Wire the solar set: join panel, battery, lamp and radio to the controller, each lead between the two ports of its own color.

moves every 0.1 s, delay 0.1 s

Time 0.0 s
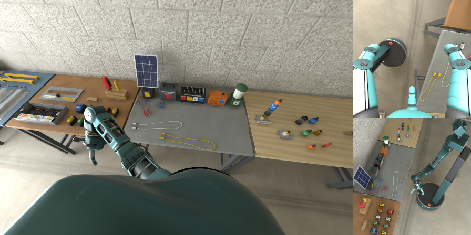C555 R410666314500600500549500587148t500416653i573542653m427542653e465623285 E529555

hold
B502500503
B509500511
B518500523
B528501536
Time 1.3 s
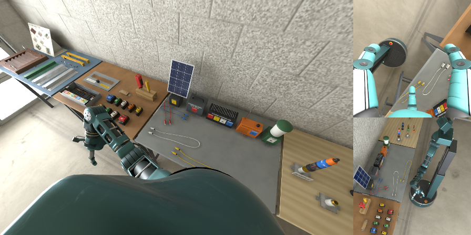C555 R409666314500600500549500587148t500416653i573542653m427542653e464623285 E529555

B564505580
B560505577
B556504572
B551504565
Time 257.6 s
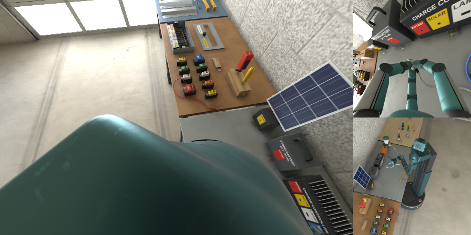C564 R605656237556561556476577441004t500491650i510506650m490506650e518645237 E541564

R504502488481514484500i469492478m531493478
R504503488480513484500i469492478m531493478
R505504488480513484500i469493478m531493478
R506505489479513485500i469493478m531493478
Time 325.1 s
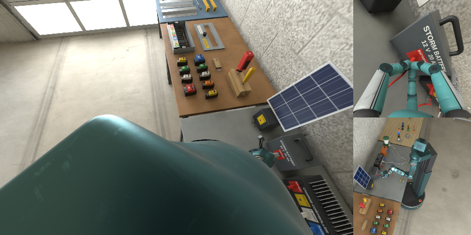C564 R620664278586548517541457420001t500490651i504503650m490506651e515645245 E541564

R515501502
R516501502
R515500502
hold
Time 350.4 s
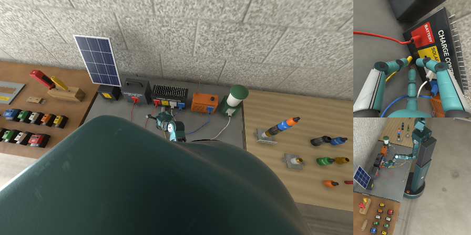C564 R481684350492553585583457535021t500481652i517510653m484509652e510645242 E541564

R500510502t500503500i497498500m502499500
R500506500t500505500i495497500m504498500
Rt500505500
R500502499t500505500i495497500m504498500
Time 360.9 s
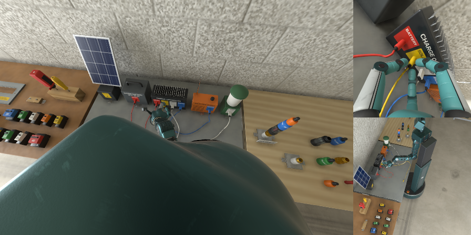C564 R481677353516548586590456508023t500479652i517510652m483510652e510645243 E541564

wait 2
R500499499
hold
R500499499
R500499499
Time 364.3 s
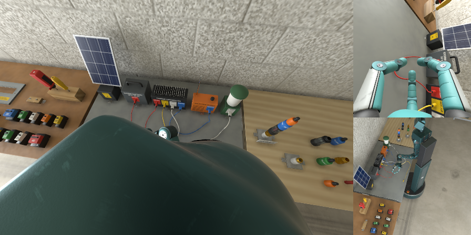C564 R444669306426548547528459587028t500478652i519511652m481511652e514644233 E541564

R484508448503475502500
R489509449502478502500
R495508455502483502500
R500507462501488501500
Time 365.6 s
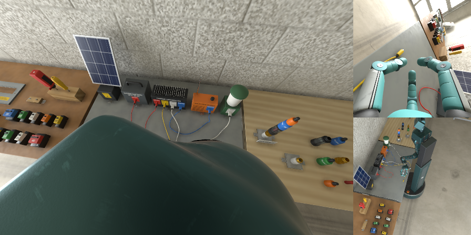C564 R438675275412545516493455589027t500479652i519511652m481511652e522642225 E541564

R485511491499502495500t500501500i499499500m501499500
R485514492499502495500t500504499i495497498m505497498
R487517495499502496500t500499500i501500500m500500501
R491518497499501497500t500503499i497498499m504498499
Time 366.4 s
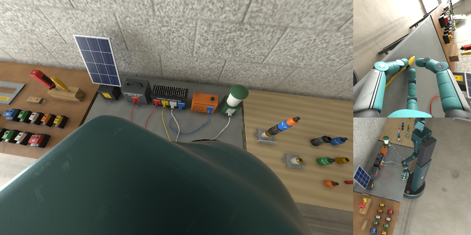C564 R430686271417553518493458590018t500482652i515509652m486508651e524643231 E541564

R500503501
R500502501t500504500i496498500m504498500
R500502501t500501500i497498499m502499499
R500502500t500505498i493496496m507496497
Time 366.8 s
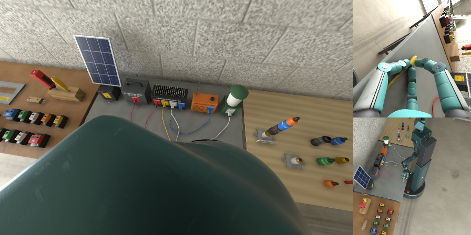C564 R430688271417553518493458590009t500487652i512507653m489506652e523643231 E541564

R500502500t500508496i489494494m511494494
Rt500509496i489494494m511493494
hold
hold
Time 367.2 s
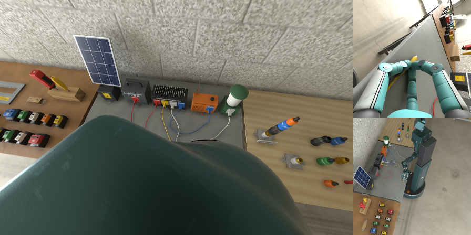C564 R430688271417553518493457590001t500489651i505503649m491505651e523643231 E541564

Rm511494494
hold
R500498500
R500496500
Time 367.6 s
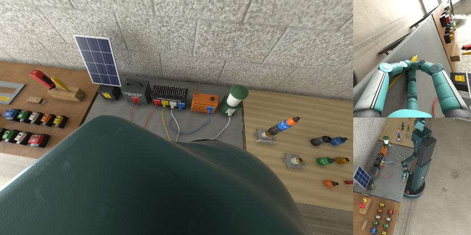C564 R430688271417553518493457590001t500489651i505503649m491505651e523643231 E541564

R500492500t500507497i496498498m509495495
R500489500t500504498i499500500m505497497
R500486500t500503499i501500501m504498498
R500486500
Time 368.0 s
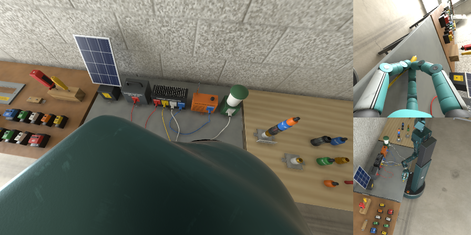C564 R430685271417553518492458590001t500489652i505503649m491505652e524643231 E541564

R500490500
Rm505497497
R500499500
hold
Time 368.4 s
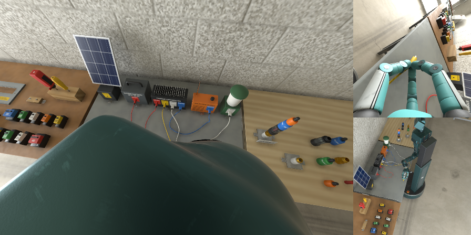C564 R430681271417553518492458590002t500489652i506503650m491505652e524643230 E541564

R499499501
R495495505501502502500
R489490511501504503500
R482487519501507504500
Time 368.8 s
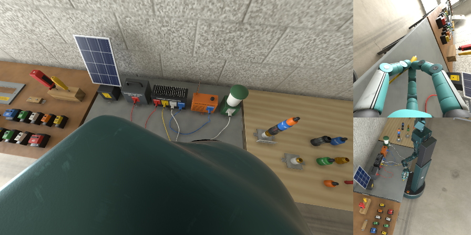C564 R429680272417551520495457590002t500489652i506503650m491505652e523643231 E541564

R477486526501510504500
R473487532501512504500
R470488536501514503500
R469490539501516502500
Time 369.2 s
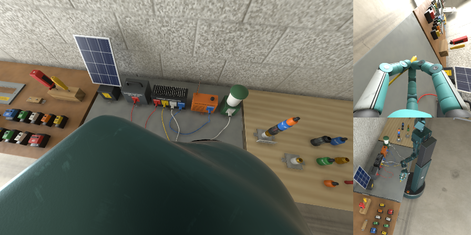C564 R419674284418547532510456589002t500489652i506503650m491505652e516645238 E541564

R470492540501517501500t500505498i498499499m506496497
R471494541501517501500t500506497i497498498m508496496
R471495542501518501500t500507496i495497497m509495495
R473497541500518500500t500508496i494497497m510494494
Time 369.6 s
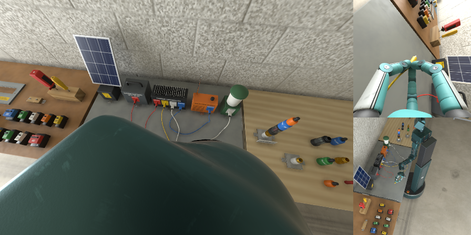C564 R405671303429545554534455582001t500489652i505503649m491505652e505645248 E541564

R475498539500517500500t500509496i494496496m511494494
R480499535500515500500m512493493
R484500529500513500500i494496496
R488500523500510500500
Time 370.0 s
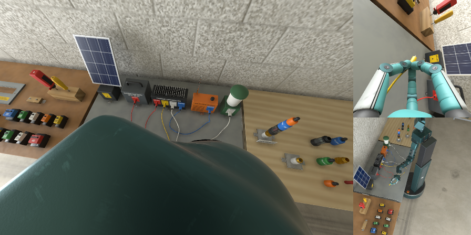C564 R398671317441545567550455574000t500490652i504502649m491505652e494643255 E541564

R492500517500507500500
R496500510500504500500t500507496i495497497m510494494
Rt500505498i499499500m506496497
Rt500504498i500500501m505497497
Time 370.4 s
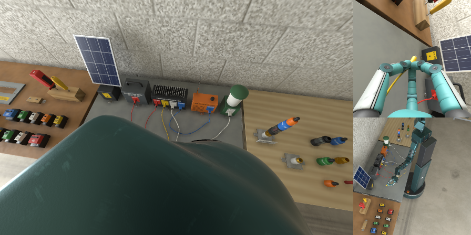C564 R395671323447545572556455569000t500490652i504503649m491505652e490642257 E541564

hold
Ri499499499m506497497
R501500500
R501500501 B500500501
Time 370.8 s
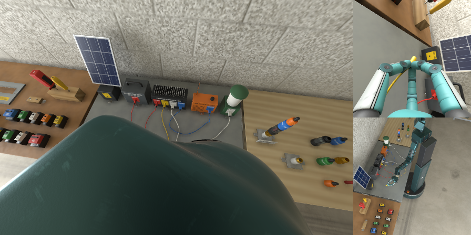C564 R395671323447545572556455569001t500489652i505503650m491505652e490642257 E541564

R501500501 B500500502
R501500501500501500500 B500500504
B500500505
R502500501 B500500506
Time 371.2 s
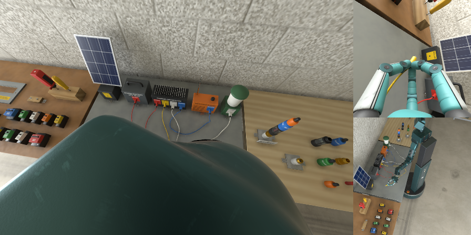C564 R395671324448545572557455569001t500489652i505503650m491505652e490642257 E541564

R503500502 B500500506
R503500504500501500500 B500500507
R504499504 B500500508
R504499505500502500500 B500500509
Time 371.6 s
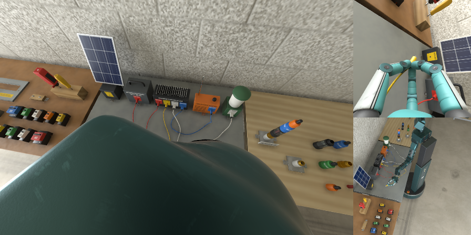C564 R396671325448545573557455568001t500489652i505503650m491505652e490642257 E541564

R505500505 B500500510
R506500506500502500500 B500500511
R507500506500502500500 B500500511
R507500507500502500500 B500500512
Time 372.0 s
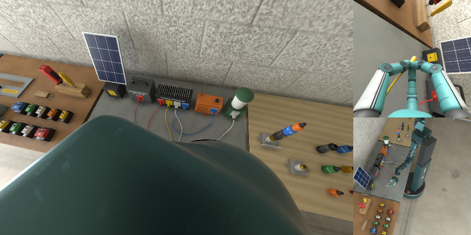C564 R399671327450545574559455567001t500489652i505503650m491505652e491642258 E541564

R508500508500502500500 B500500513
R508500508500503500500 B500500514
R509500508500503500500 B500500515
R509500508500503500500 B500500515
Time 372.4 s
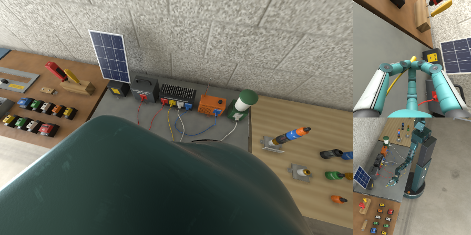C564 R403671331453545576562455565001t500489652i505503650m491505652e492642258 E541564

R510500509500503499500 B500500516
R511500509500503499500 B500500517
R512500510500503500500 B500500518
R512500510500503500500 B500500519
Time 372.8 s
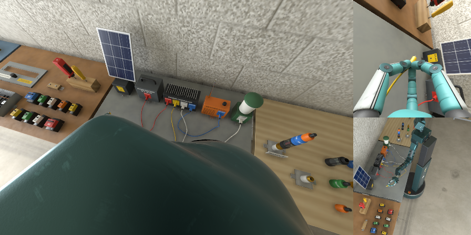C564 R407671335457545578564455562001t500489652i505503650m491505652e494642258 E541564

R512500511500504500500 B500500519
R513500511500504500500 B500500520
R514500511500504500500 B500500520
R515499511500504500500 B500500521
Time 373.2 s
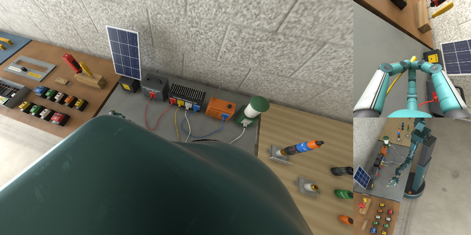C564 R412671339460545580567455559001t500489652i505503650m491505652e495643258 E541564

R515499511500504500500 B500500522
R516500511500504500500 B500500522
R517500512500504500500 B500500523
R518500512500505500500 B500500523
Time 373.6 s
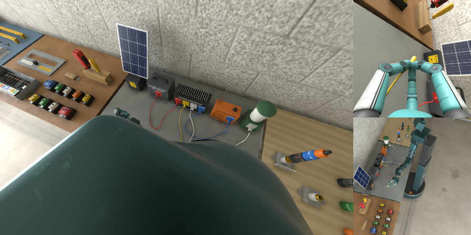C564 R420671344465546582571455555001t500489652i505503650m491505652e497643258 E541564

R518500512500505500500 B500500524
R518500511500505500500 B500500524
R519500511500505500500 B500500524
R520500511500505500500 B500500525
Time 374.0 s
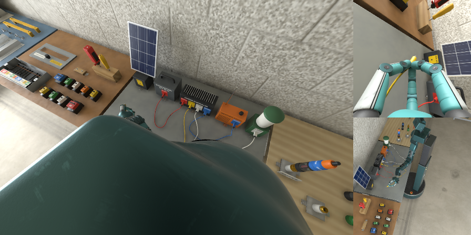C564 R426671349471546584574455550001t500489652i505503650m491505652e498643258 E541564

R520500511501505500500 B500500525
R520500511501505500500 B500500526
R521500511500505500500 B500500526
R522499511500505500500 B500500526
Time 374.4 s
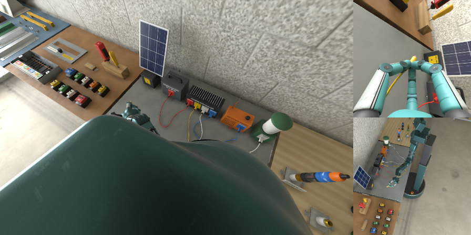C564 R435671353476545586577455545001t500489652i505503650m491505652e500644258 E541564

R522500510500506500500 B500500526
R522500510500506500500 B500500526
R523500510500506500500 B500500527
R523500509500505500500 B500500527
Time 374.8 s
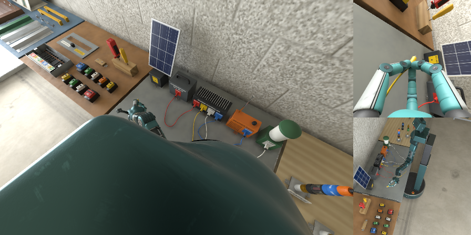C564 R444671358483545588581455539001t500489652i505503650m491505652e502644257 E541564

R523500509500505500500 B500500527
R524500509500505500500 B500500527
R524500508500506499500 B500500527
R524500507500506499500 B500500527
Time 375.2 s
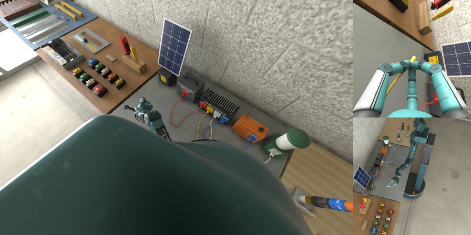C564 R454671361490545589583455533001t500489652i505503650m491505652e504644257 E541564

R525500507500506500500 B500500527
R525500507500505500500 B500500527
R525500507500506500500 B500500527
R525499506500506500500 B500500527
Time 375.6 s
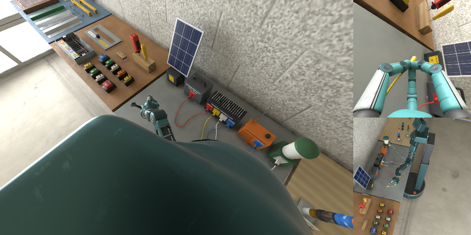C564 R465671364497546589585455526001t500489652i505503650m491505652e505644256 E541564

R525499505500506500500 B500500526
R525500505500505500500 B500500526
R525500504500505500500 B500500526
R524500503500505500500 B500500526
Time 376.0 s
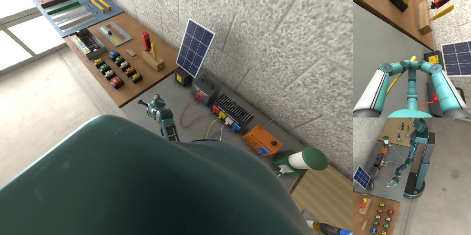C564 R475671366503546589587455520001t500489652i505503650m491505652e507644255 E541564

R524500503500506500500 B500500525
R524500503500506500500 B500500525
R524500503500505500500 B500500525
R523500502500505500500 B500500524
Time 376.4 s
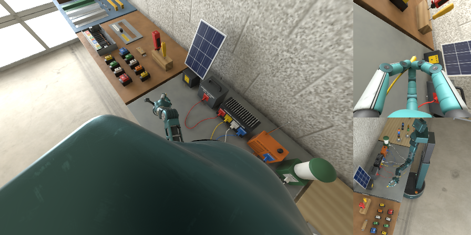C564 R485671367510546588589455513001t500489652i505503650m491505652e508645254 E541564

R523500501500505500500 B500500524
R523500501500505499500 B500500523
R523500501500505499500 B500500523
R523500500500505500500 B500500522
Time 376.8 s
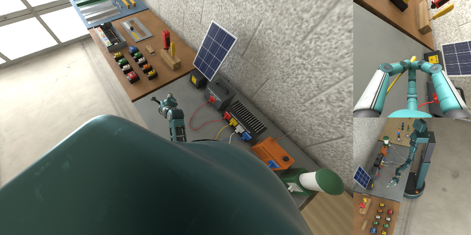C564 R495671368516546588589455507001t500489652i505503650m491505652e509645253 E541564

R521500499500505500500 B500500522
R521500499500505500500 B500500521
R521500499501505500500 B500500521
R520500499500504500500 B500500520
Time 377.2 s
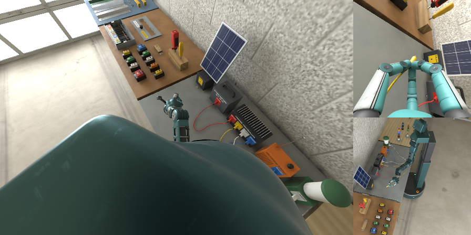C564 R504671367522545586589455501001t500489652i505503650m491505652e509645252 E541564

R519500499500504500500 B500500520
R519499499500504500500 B500500519
R519500498500504500500 B500500518
R518500498500504500500 B500500517
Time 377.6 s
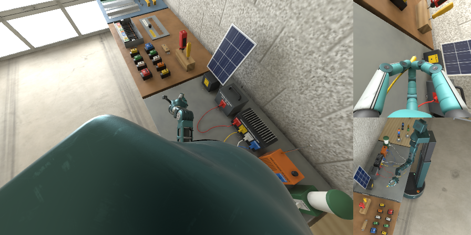C564 R512671367526545585589455496001t500489652i505503650m491505652e510645252 E541564

R517500498500504500500 B500500517
R517500498500504500500 B500500516
R516500498500504500500 B500500515
R515500497500504500500 B500500514
